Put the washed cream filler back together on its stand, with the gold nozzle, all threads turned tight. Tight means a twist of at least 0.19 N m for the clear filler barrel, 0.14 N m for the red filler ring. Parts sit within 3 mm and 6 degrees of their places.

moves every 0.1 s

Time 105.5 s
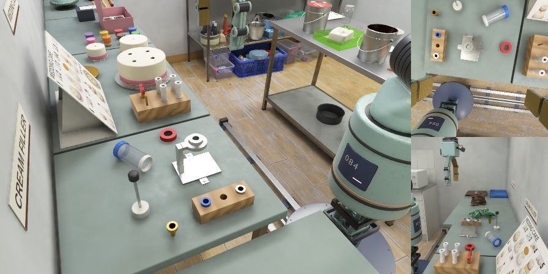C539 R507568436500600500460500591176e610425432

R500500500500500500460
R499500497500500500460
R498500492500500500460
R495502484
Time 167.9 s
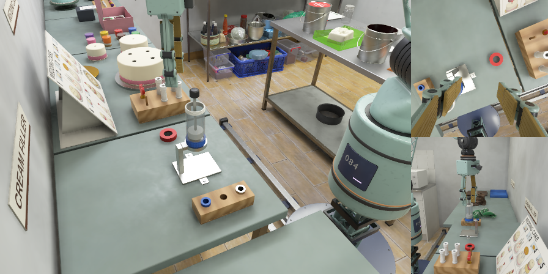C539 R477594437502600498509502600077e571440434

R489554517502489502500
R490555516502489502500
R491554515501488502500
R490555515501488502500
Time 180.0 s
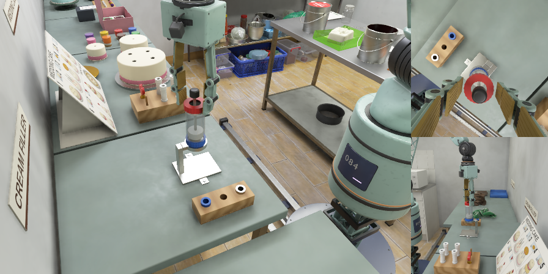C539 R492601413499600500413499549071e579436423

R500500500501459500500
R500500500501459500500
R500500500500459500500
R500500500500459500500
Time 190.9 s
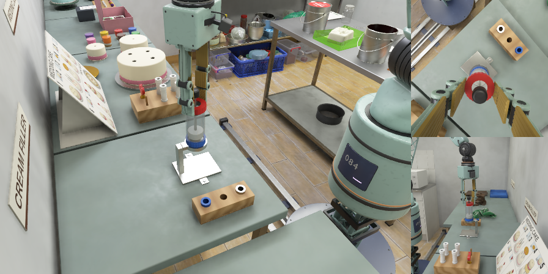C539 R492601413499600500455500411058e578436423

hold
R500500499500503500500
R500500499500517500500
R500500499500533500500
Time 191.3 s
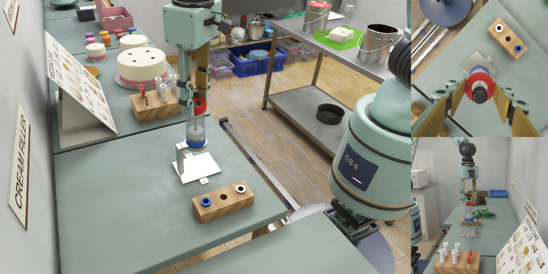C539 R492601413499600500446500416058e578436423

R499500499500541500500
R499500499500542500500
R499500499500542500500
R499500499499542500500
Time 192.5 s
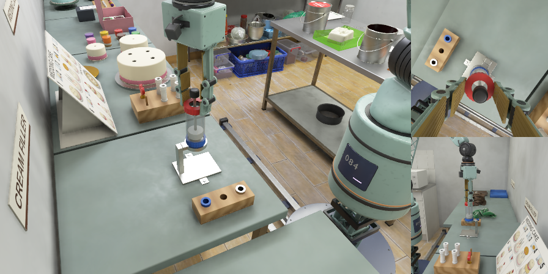C539 R492602413500600501430499571058e578436423

R498500499499542501500
R498500499499542501500
R498500499499542501500
R498500499499542501500
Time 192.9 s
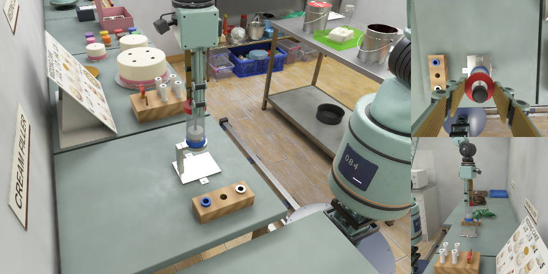C539 R492602413500600500483500599058e578436423

R498500499499542501500
R498500499499542501500
R498500499499542501500
R498500500500542501500
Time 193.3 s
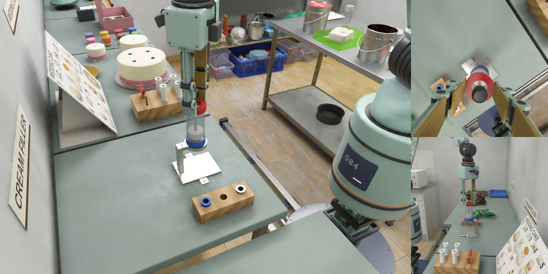C539 R492602413500600500542500591058e578437423

R498500500500542501500
R498500500500542502500
R498500500500542502500
R498500500500542501500
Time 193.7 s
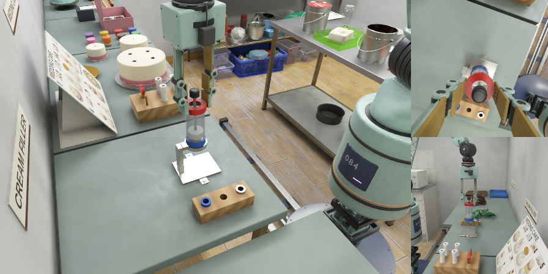C539 R492602413500600500586500551058e578437423

R498500500499542501500
R498500500499542501500
R499500500500542501500
R499500500500542501500
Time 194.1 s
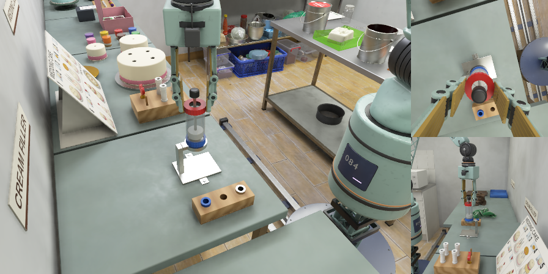C539 R492602412500600500600500493058e577437423

R499500500500542501500
R499500501500541501500
R499501500500541501500
R499501500500541501500
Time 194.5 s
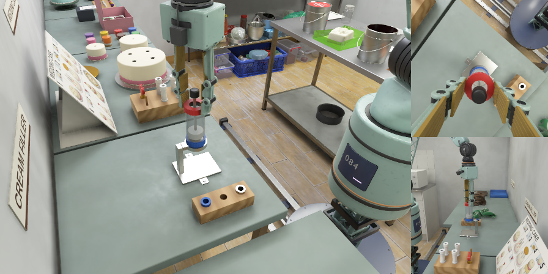C539 R492602413500600500578500437058e577437423

R499501500500541501500
R500501500500541501500
R500500500500531501500
R500500500500515501500
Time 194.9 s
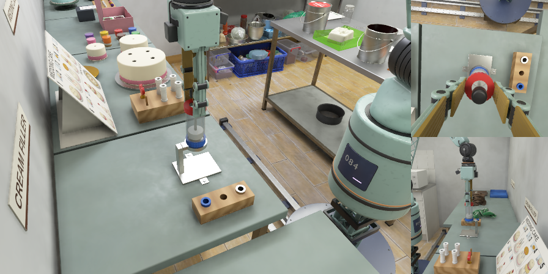C539 R492602413500600500533500406058e577437423

hold
hold
R500500500500499501513
hold
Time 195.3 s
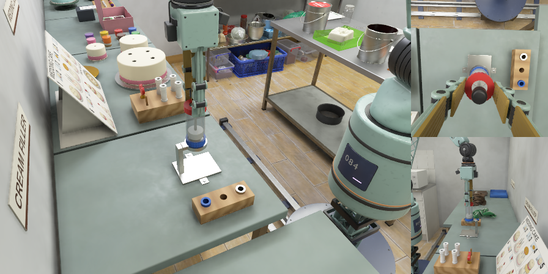C539 R492602413500600500530500405059e577437423

hold
R500500500
R500500500500497500500
R500500500501482500500
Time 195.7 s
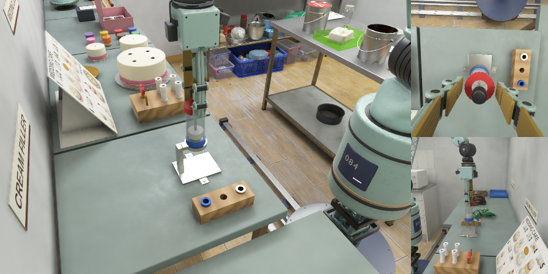C539 R492602413500600500532500405071e578436423

R500500500501467500500
R500500499500459500500
R500500500500458500500
R500500500500459500500
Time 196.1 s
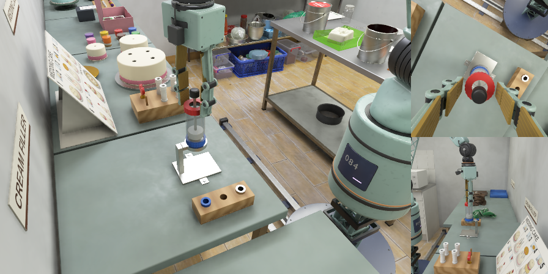C539 R492602413499600500576500435071e578436423

R500500500500459500500
R500500500500459500500
R500500500500459500500
R500500500500459500500
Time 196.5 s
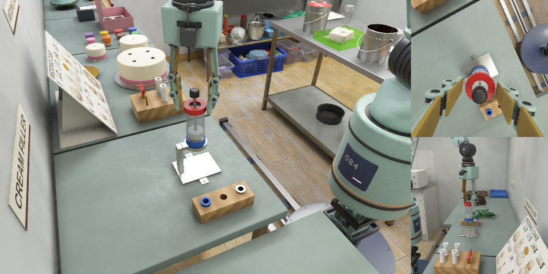C539 R492602413499600500599501489071e578436423

R500500500501459500500
R500500500501458500500
R500500500500459500500
R500500501500459500500
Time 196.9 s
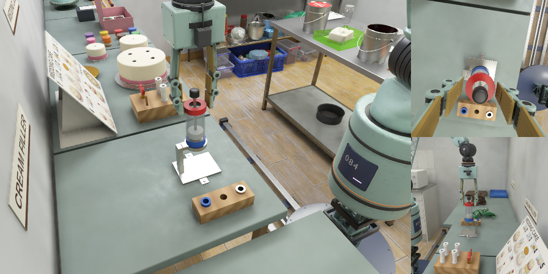C539 R492602413499600500588500548071e578436423

R500500500500459500500
R500500499500459500500
R500500500501459500500
R500500501501459500500
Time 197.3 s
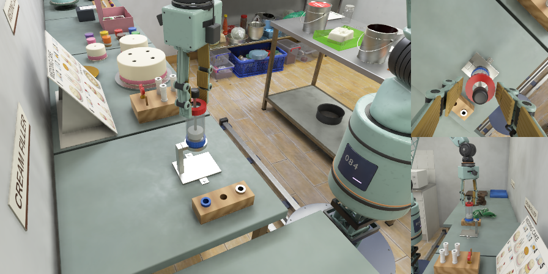C539 R492602413499600500545500589071e578436423

R500500500500459500500
R500500500500459500500
R500500500500458500500
R500500500500459500500
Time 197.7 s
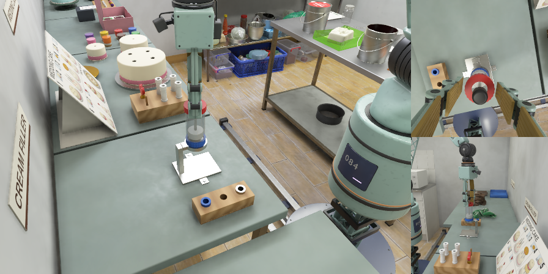C539 R492602413499600500487500599071e578436423

R500500500501459500500
R500500500501459500500
R500500500500459500500
R500500500500459500500
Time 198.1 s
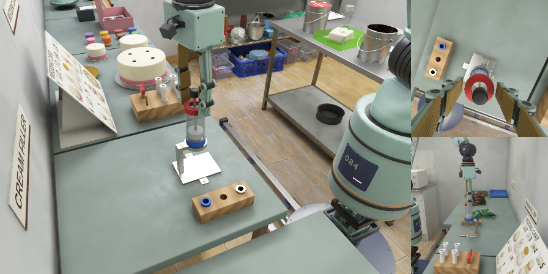C539 R492602413499600500433500574071e578436423

R500500500500459500500
R500500500501458500500
R500500500500459500500
R500500500500459500500
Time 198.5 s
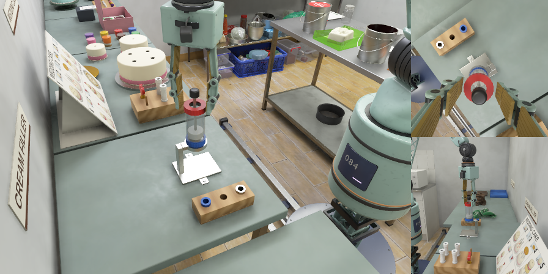C539 R492602413499600500403499523071e578436423

R500500500500459500500
R500500500501459500500
R500500500501459500500
R500500500500459500500
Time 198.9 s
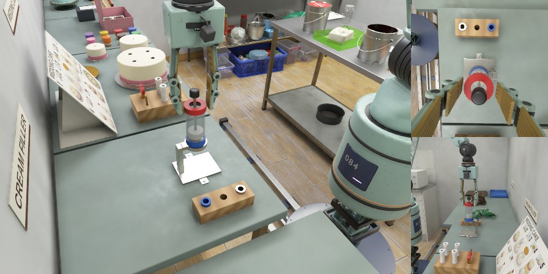C539 R492602413499600500407500463071e578436423

R500500500500459500500
R500500500500459500500
R500500500500459500500
R500500500500470500500
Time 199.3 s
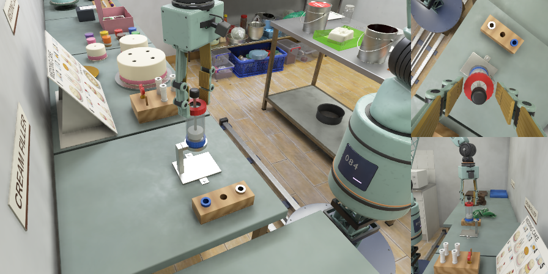C539 R492602413499600500444500417071e578436423

R500500500
hold
R500500500500501500481
R500500500500500500500
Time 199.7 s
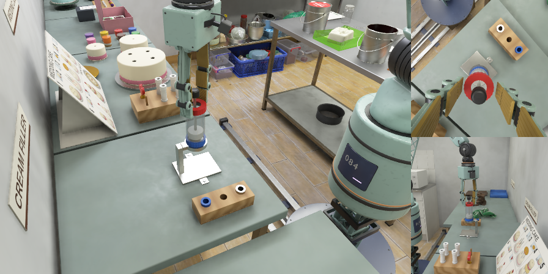C539 R492602413499600500454500411071e578436423

hold
hold
hold
hold
R499501499500501500492
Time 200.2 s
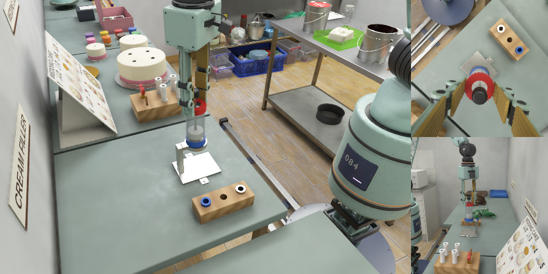C539 R492602413500600500454500411058e578436423

R499501499500513500500
R499501499500529500500
R499501499500540500500
R499501499499543501500
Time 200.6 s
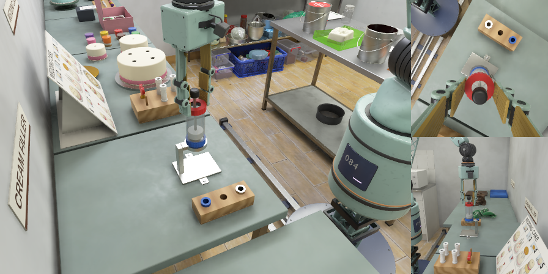C539 R492602413500600500427500432058e578436423

R499501499499543501500
R499501499499543500500
R499501499499543500500
R499501499499543501500
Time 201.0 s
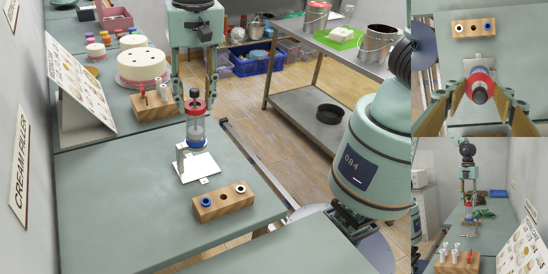C539 R492602413500600500401500487058e578437423

R499501499499544501500
R499501499499544501500
R499501499499543501500
R498501499499543501500
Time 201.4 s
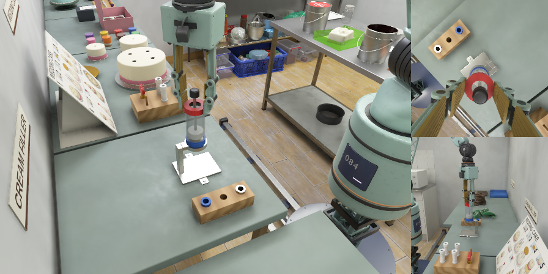C539 R492602413500600501412500547058e577437423

R498501499499543501500
R498501499499543501500
R498501499499543501500
R498501499499543501500
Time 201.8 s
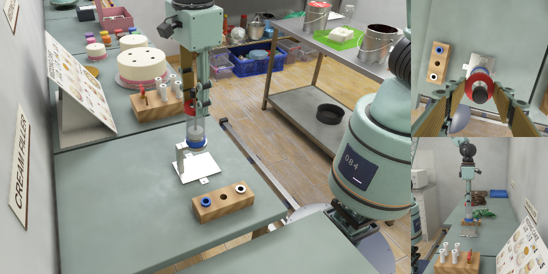C539 R492602413500600500456500590058e577437423

R498501499499543501500
R498501499499544501500
R498501499500544501500
R498501499500543501500
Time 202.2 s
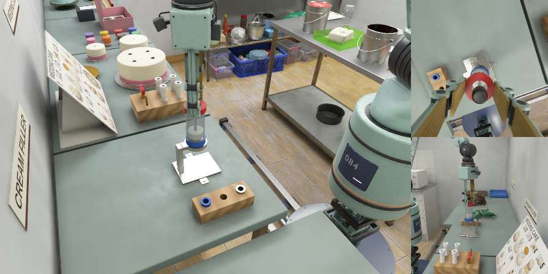C539 R492602413501600500517499599058e577437423

R498501500499543502500
R498501500500543502500
R498501500500543501500
R498501500499543501500
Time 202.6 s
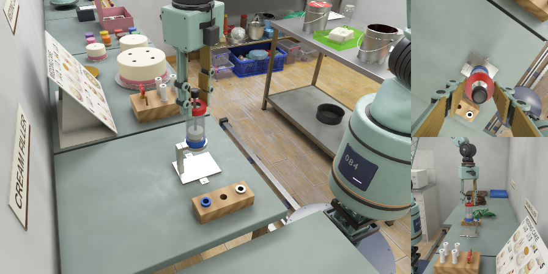C539 R492602413500600500571500571058e577437423

R498501500499543501500
R498501500500544501500
R498501500499544501500
R499501500499543501500
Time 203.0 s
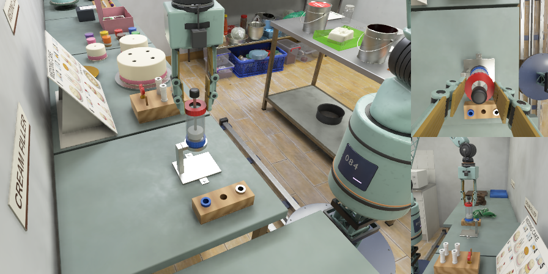C539 R492602413500600500599500516058e577437423

R499501500500543501500
R499501500500543501500
R499501500499543501500
R499501500500543501500
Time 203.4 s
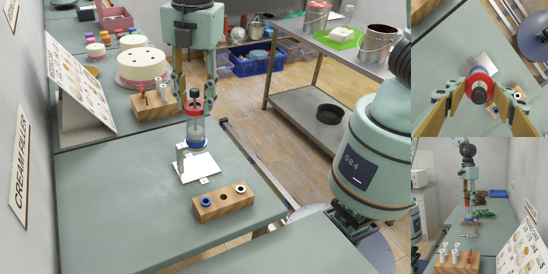C539 R492603413500600500590500456058e577437423

R499501500500539501500
R499501500500525501500
hold
hold
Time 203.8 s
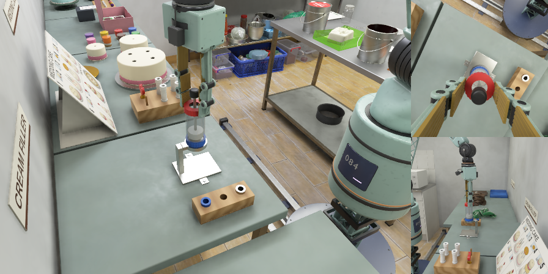C539 R492603413499600500570500428059e577437423

R500500500500502500515
hold
hold
hold
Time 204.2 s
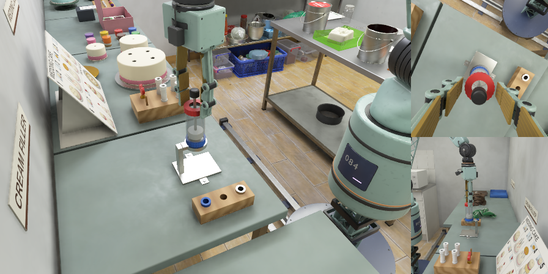C539 R492603413499600500569500428074e577437423

R500500500500501500526
R500496500
R500491500
R500480500
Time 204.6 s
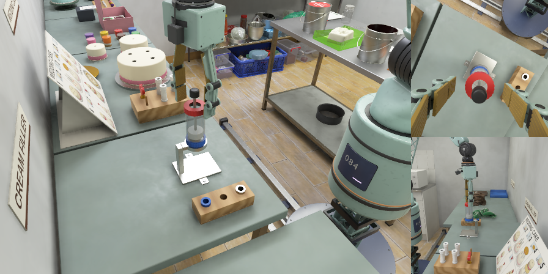C539 R492601413499600500568500427100e579436423

R500470500
R500461500
R499456500
R500456500
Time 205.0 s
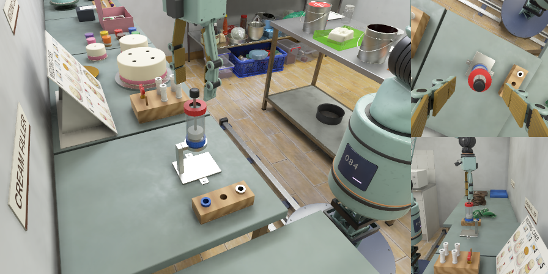C539 R492586413499600500568501427100e588432424

R500459500
R500470500
R499480500
R499490500
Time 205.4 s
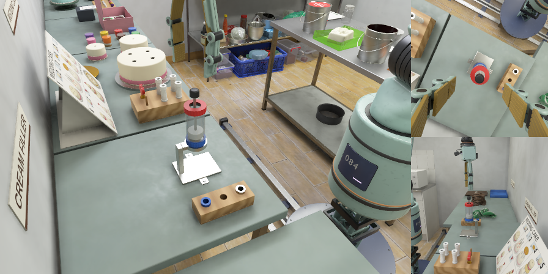C539 R492572413499600500568501427100e595429425

hold
hold
hold
hold
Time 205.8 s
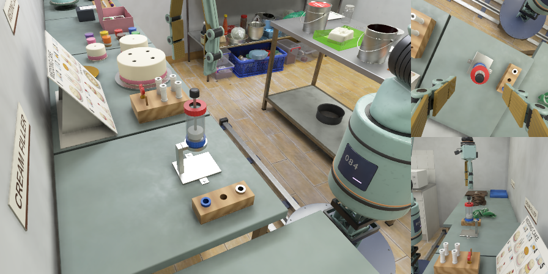C539 R492572413499600500568500427100e595429425

hold
hold
hold
hold
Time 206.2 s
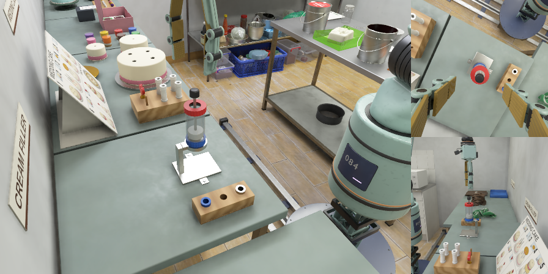C539 R492572413499600500568500427100e595429425

hold
hold
hold
hold
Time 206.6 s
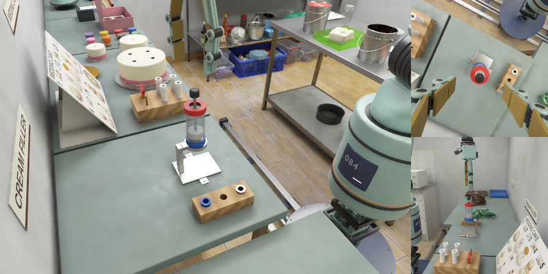C539 R492572413499600500568500427100e595429425

done
